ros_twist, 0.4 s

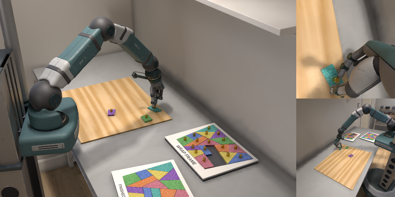R 504 413 32, -11 -32 -94, 53 78 -33, 12, tips 17 14 125, 21 43 117, 5 40 64. Base. Camera 302 -1335 985, 8 88 -46, 99 -11 -4

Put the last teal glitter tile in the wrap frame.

twist: {linear: {x: 0.000, y: 0.000, z: -0.015}, angular: {x: 0.00, y: 0.00, z: 0.00}}
gripper: {position: 0.013}
thumb: {thumb_x: 0.000, thumb_y: 0.000, thumb_z: 0.000}
index: {index_x: 0.000, index_y: 0.000, index_z: 0.000}
middle: {middle_x: 0.000, middle_y: 0.000, middle_z: 0.000}
cmd_vel: {linear: {x: 0.000, y: 0.000}, angular: {z: 0.000}}
